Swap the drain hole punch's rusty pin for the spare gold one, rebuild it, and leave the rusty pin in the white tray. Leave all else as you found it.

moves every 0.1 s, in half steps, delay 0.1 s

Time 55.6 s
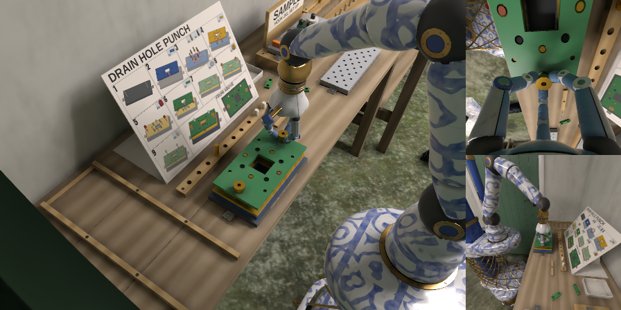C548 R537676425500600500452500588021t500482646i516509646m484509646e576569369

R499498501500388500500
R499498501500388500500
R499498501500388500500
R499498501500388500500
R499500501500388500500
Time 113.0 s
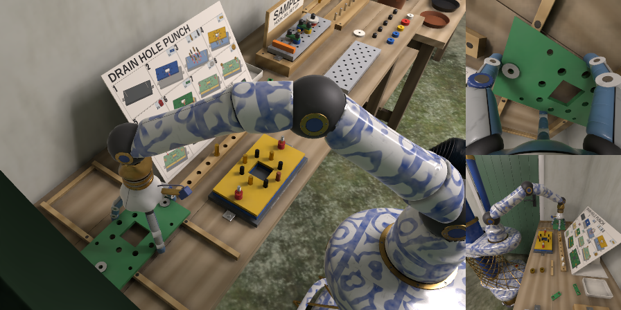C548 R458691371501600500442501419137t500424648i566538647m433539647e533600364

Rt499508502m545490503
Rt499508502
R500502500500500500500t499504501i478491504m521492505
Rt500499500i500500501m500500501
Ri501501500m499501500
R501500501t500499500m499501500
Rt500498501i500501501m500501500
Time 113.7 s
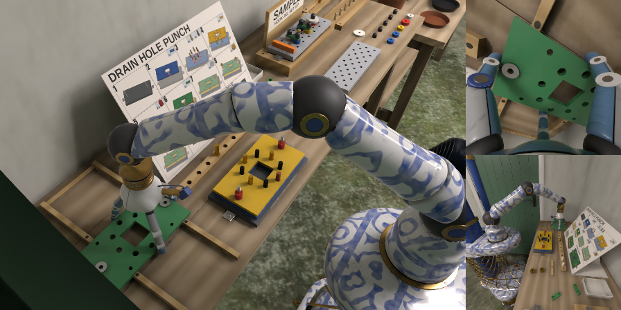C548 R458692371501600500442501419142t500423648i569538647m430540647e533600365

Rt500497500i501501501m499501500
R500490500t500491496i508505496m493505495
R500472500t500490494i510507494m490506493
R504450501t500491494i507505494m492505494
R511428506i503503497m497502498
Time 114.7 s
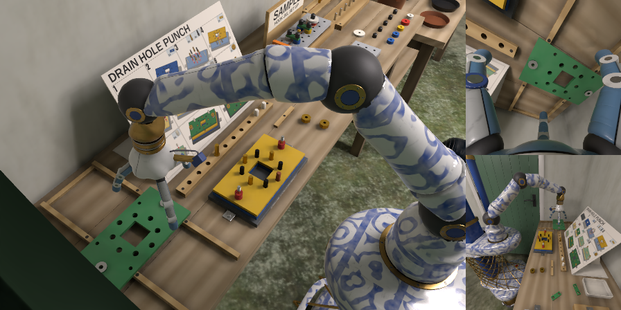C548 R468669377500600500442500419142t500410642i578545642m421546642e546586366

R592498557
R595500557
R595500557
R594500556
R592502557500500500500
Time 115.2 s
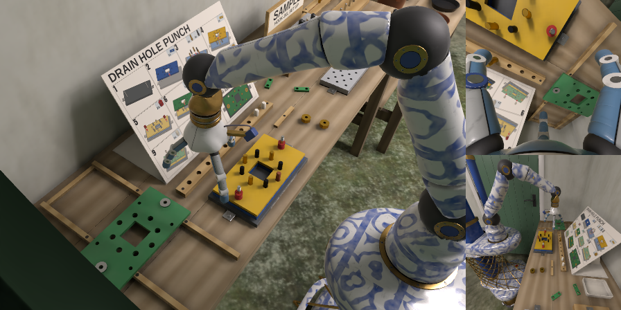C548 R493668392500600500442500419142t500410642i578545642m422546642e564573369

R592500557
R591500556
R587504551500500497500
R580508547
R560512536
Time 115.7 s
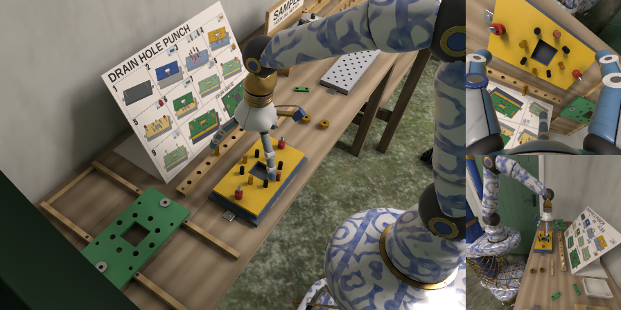C548 R519669407499600500442500418142t500410642i578546642m422546642e579567368

R534518522
R516520510
R506516503
R501508501
hold
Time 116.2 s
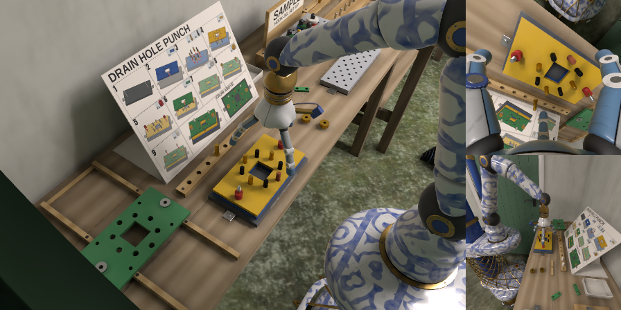C548 R528673413500600500442500418142t500410642i578546642m422546642e581567369

hold
hold
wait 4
R500518500
R500538500
R500552500
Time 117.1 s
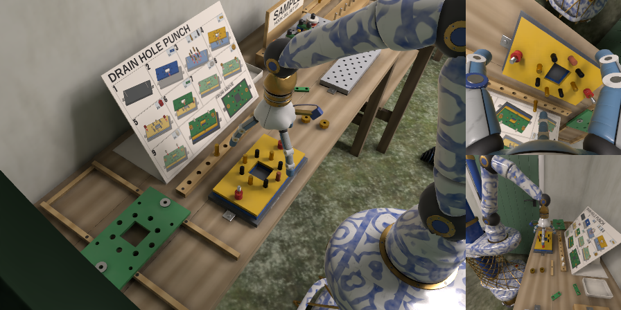C548 R528675413500600500442500418142t500410642i578546642m422546642e581567370

R500556500
R500546500
R501530499
R501514499
hold
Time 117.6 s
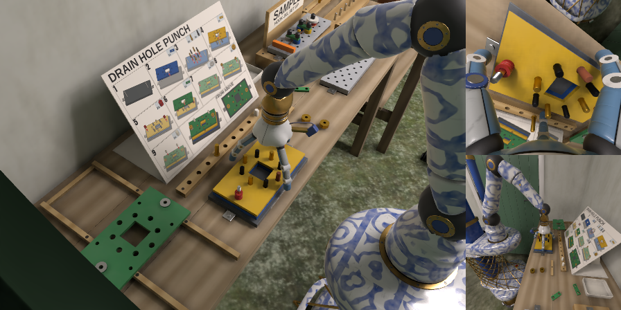C548 R528688413500600500442500419142t500410642i578546642m422546642e575571375

hold
hold
Rt500506503i497498502m505497503
hold
Rt500502502i497498503m505497503
Rt500498499i497498502m504498502
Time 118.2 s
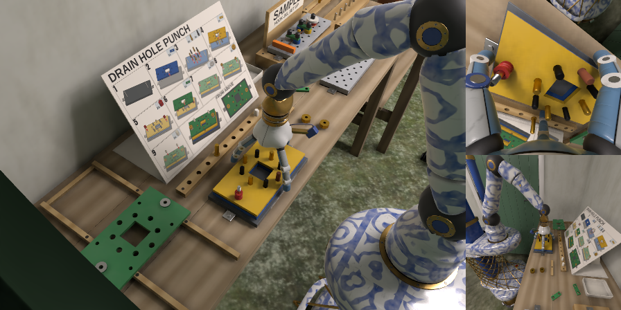C548 R528688413500600500442500419142t500414644i576544643m425543644e575571375

Ri497498502m503498502
Ri495497503m503498502
hold
Rm505497501
Ri496498500m505497500
Ri496497500
Rt500505503i499499501m502499501
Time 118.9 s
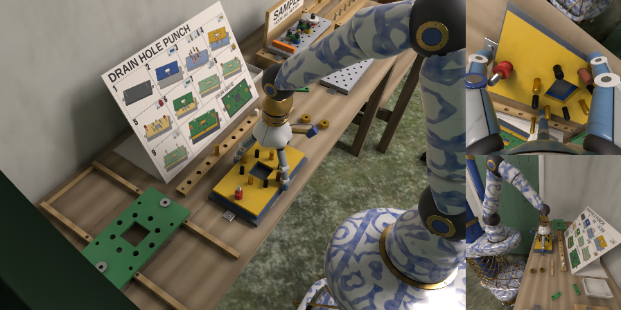C548 R528688412500600500442500419142t500411643i570541647m431540646e575571375

Rt500511505i491495504m510495504
Rt500519507i479488507m522488506
Rt500526507i465480506m535480505
R499500499t500525506i463480505m537480504
Ri464483504m537482503
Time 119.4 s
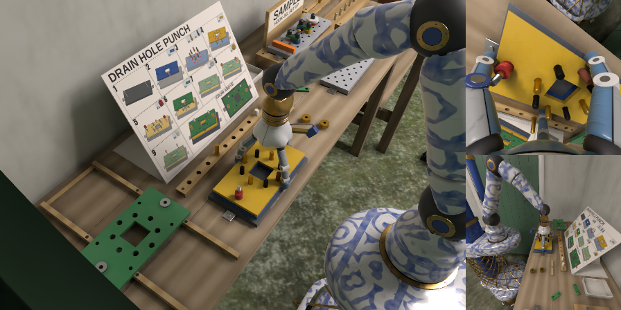C548 R528688413500600500442500419141t500418646i568537648m433537647e575571375

Ri463487504m538486503
Ri463488504
Ri462488504m538487503
hold
Ri462489504m539488503
hold
hold
Rt500520505i462490504m539489503
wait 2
R497500497
Rt500519505i461491504m540490503
R499498499
R500496503t500518504
R501490504
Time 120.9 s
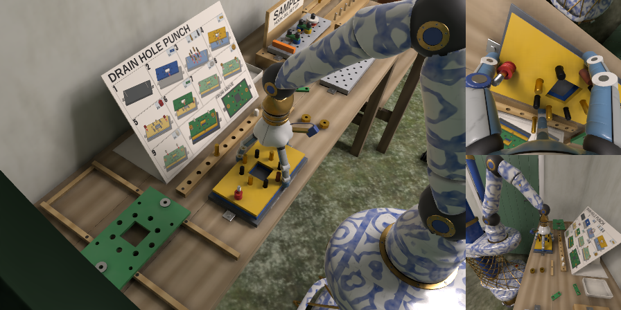C548 R528688413500600501442501419138t500421647i567536648m433535648e575570375

R501480504
R501470501t500515503i460490503m541489502
R501466501
R500458500
R500452500t500512503i460490504m542489503
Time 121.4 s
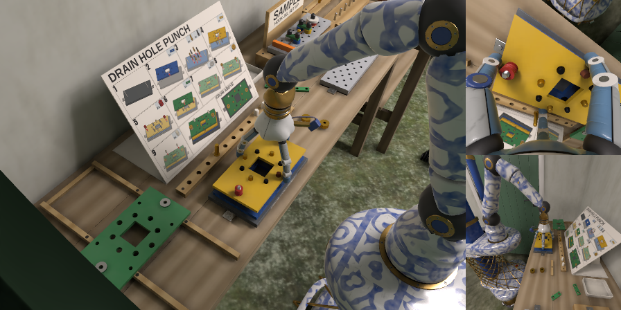C548 R528683414500600501442501419137t500423648i567538648m434537648e578569373

R500456500
R500462500
R500472500t500511503i459490504m542490503
Rt500510502m543490502
hold
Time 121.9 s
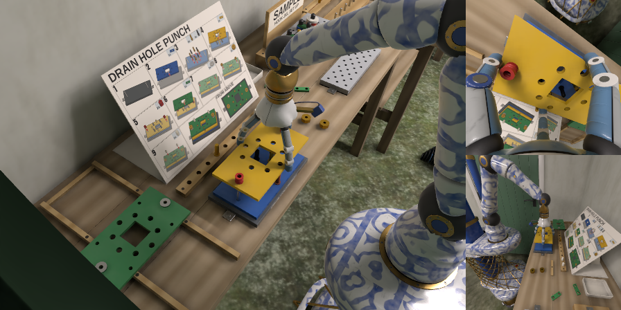C548 R529673414501600501442501419137t500423648i567538648m433537648e582567369

Rt500509502i458491503
hold
R494494492m544490502
R487488479t500508502i457491503
R474486458i457492503
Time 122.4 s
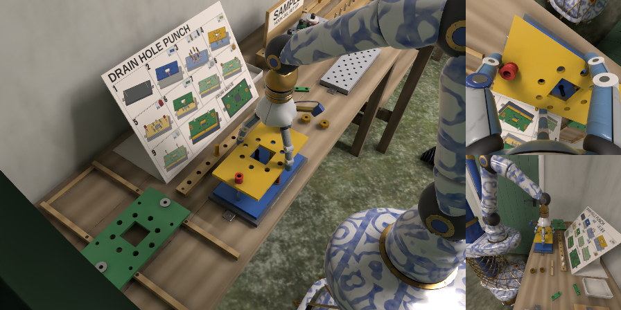C548 R528672413501600501442501419137t500423648i567538648m434538648e582567369

R458490437t500507502m544491502
R448494421
R445496416
R443496413
R443496413
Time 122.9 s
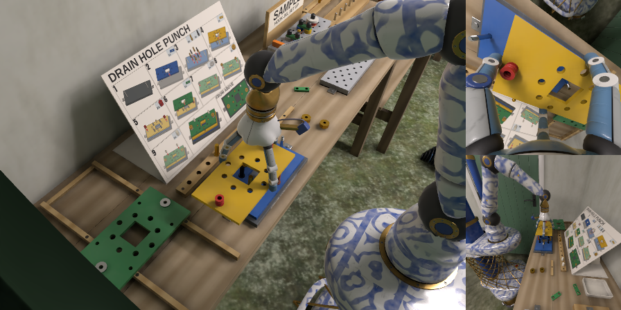C548 R516671396501600501442502419137t500423648i567538648m434538648e579567365

R445496413
R445496413e469508481
R445498413
R445500413
R450508414t500506501i456491503m545490502
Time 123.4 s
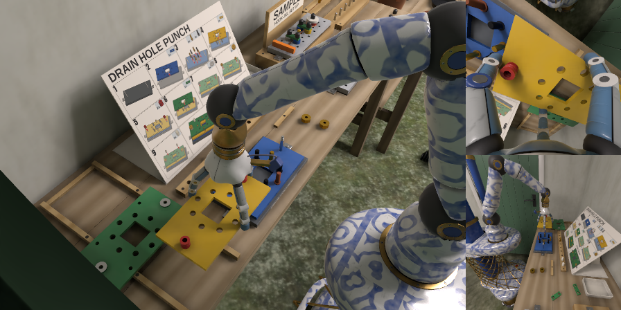C548 R500671371501600501442502419138t500423648i567538648m434538648e570569360

R455518411
R467534423
R481552445t500506502
R493560468
R498554487
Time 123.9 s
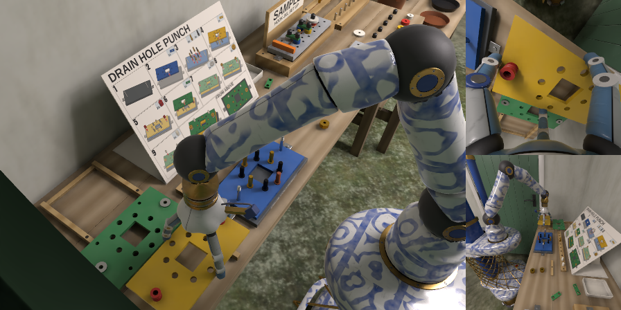C548 R490680350501600501442502419138t500423647i567538648m433537648e558574356

R501540499
R501526501
R501512501
R501502501
hold
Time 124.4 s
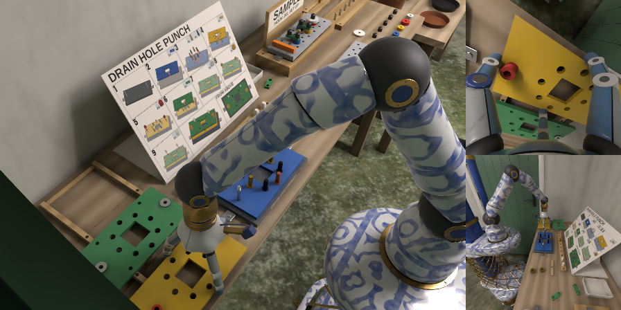C548 R489690349501600501442501419138t500423648i567538648m434538648e553578356

hold
R501500501500500500500t500504501i468488505m533488504
Rt500501501i489498503m511497503
Rt500499500i500501500m499500500
Rt500499500i501501500m499501500
Rt500499500i501501499m499501500
R500498500t500498500i501501499m499501500
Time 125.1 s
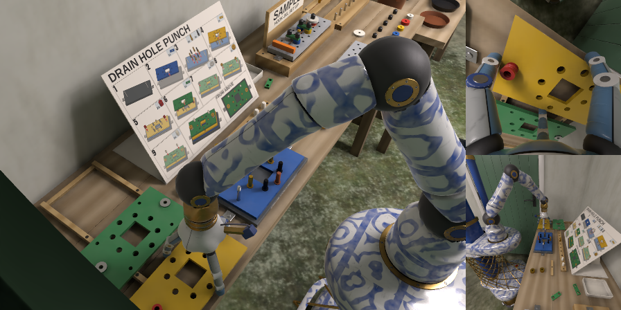C548 R490690349501600501442501419142t500422648i570539647m431538647e553578356

R500490500t500494498i504503497m497503498
R500478500i506504496m495504497
R500466500t500495498i505504498m496504498
R499458499i501502500
R499464499t500499499
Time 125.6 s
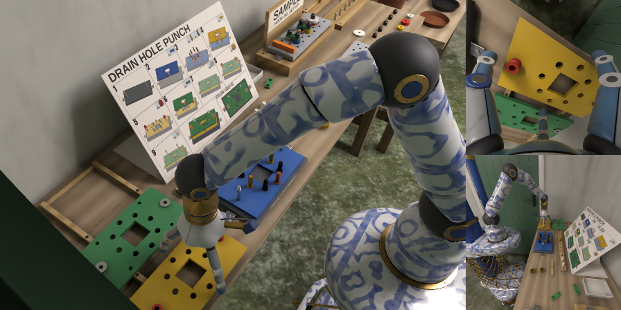C548 R490685349500600501442501419142t500415646i576543644m426542645e556576356

R500476500i499499500
R500488500
hold
hold
hold
R504492504500502500500t500506502i496498503m507496502
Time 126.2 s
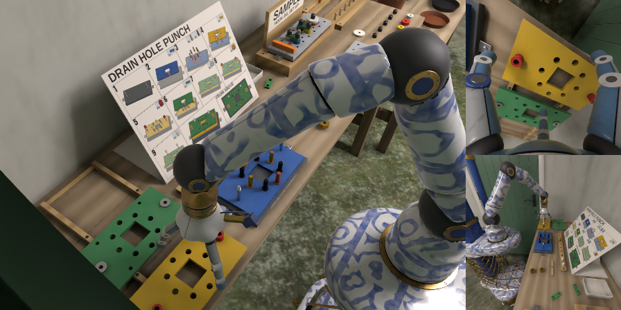C548 R489680348500600501442501419142t500415645i574543644m426543645e558575356

R506482508500504500500t500512502i491495503m511493502
R510470515500506500500t500512501i491495502m511494501
R517462522500510500500t500508500i490495500m509495500
R527458532500514500500t500506500i490495500m510494500
R533460541500516500500t500507500i490494500m510494500
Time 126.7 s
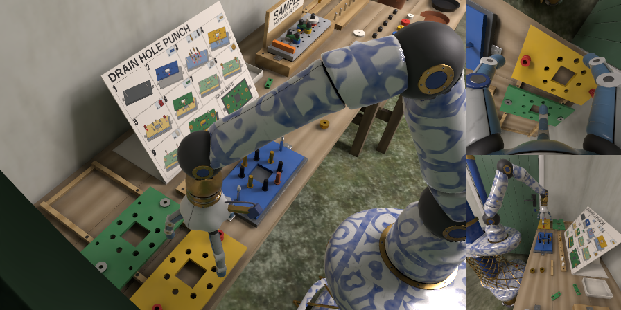C548 R492674352500600501438501422130t500427646i565537647m438536647e563572356

R543470545500516500500t500506500i490494500m511494500
R547482549500516500500t500506500i490494500m510494500
R549490550501514499500t500506500i490494500m511494500
R550496549500514497500t500507500i490494500m511494500
R551498550499516499500t500508500i490494500m510494500
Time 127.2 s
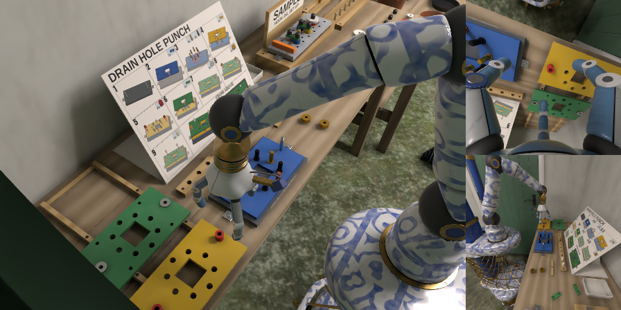C548 R504667364500600501427500432101t500436647i550529647m452528647e576567357

R551496550500516500500t500509500i490494500m510494500
R549496550501514499500t500509500i490494500m510494500
R549500553501514499500t500509500i490494500m510494500
R546502556500516500500t500509500i489494500m510494500
R543502556499514499500t500511500i489494500m510494500
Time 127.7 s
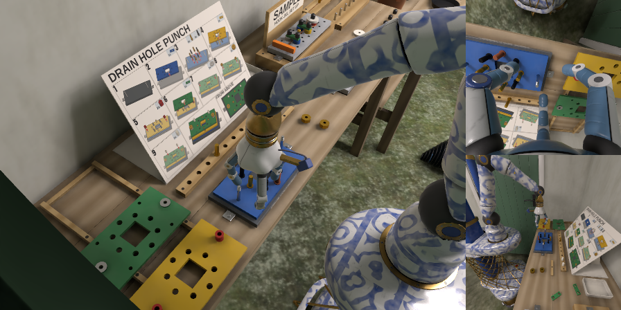C548 R518667379500600500418500443071t500449647i536520647m467519647e585564357

R542504558500514497500t500512500i490494500m504497500
R540506556501514499500t500512500i495497500m504497500
R534508551500512500500t500512500i496498500m503499500
R527512541500510500500t500506500m502500500
R519516527501508499500t500505498i490494497m510495497
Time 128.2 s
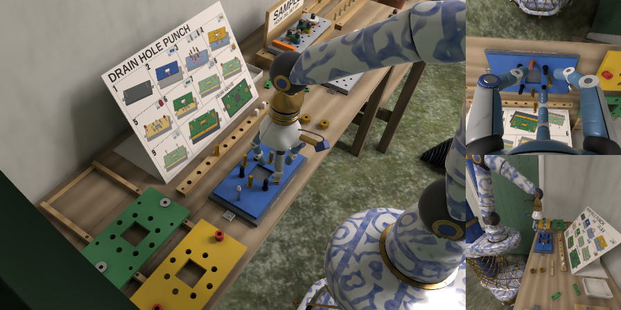C548 R529668394500600499411499454043t500466647i524514647m476514647e589563358

R513518515501506499500t500502500i499499500m501499500
R506514508t500504499i496498499m503498499
R501510504t500512497i489494495m511493495
R501508501t500502501i503502501m497501501
R500506500t500500501
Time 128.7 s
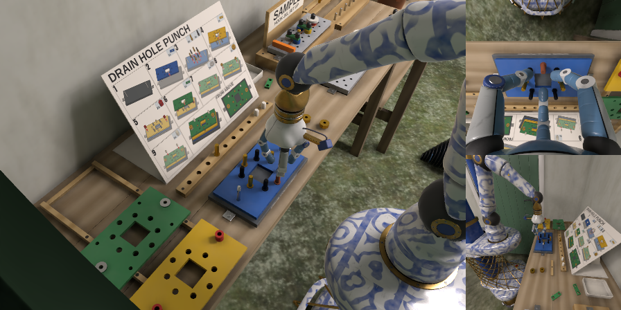C548 R532673398500600500409500458029t500474645i518510645m482511645e587564360

hold
Rm496503501
hold
R500500500
hold
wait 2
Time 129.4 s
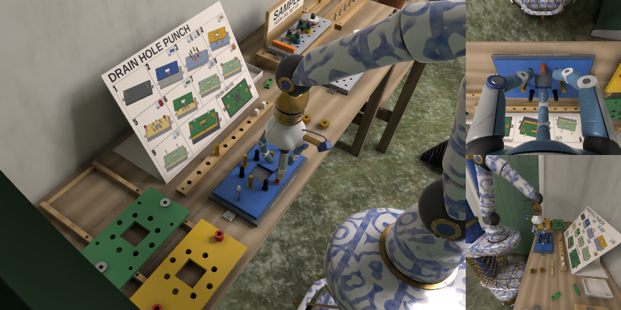C548 R532673398500600500409500458036t500474646i522513647m478513646e587564361

R500510500t500505500i495497500m504498500
R501522499
R501530499m504497500
R500532500i497498498m502498499
R500526500t500509497i488493494m511493495
